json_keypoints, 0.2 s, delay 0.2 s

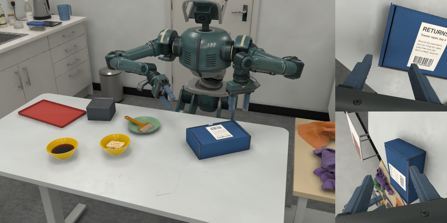R 525 -8 168, 51 73 -47, -27 -38 -88, 60. L 468 283 165, 1 -1 -100, 65 -76 1, 60. Base. Camera 1757 496 811, -82 -34 -46, -38 93 -2
{"right": {"points": [464.0, -94.9, 223.9, 535.4, 7.3, 203.2, 514.1, -23.0, 132.8]}, "left": {"points": [467.3, 284.8, 284.6, 493.8, 252.7, 165.2, 442.2, 313.7, 164.0]}, "base": [0.0, 0.0, 0.000]}

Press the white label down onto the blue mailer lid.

{"right": {"points": [463.7, -94.8, 223.2, 535.2, 7.4, 202.3, 513.9, -23.0, 132.0]}, "left": {"points": [434.6, 354.3, 314.4, 460.6, 322.3, 194.9, 409.0, 383.3, 194.0]}, "base": [0.1, -0.2, 0.000]}
